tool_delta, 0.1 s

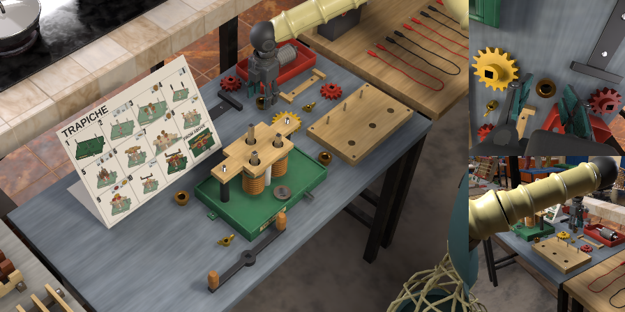R 85 1381 1453, 0 100 0, -71 0 71, 60. Base. Camera 1407, 0 75 66, 100 0 0

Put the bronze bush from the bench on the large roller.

R501500503500500500500
